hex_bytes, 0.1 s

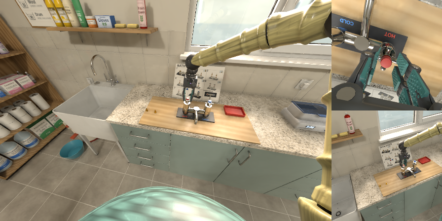R 153 438 634, 0 100 -1, -98 0 22, 35. Base. Camera 612, 0 66 75, 100 0 0

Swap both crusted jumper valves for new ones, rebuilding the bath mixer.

800800800800800800FFF800800800
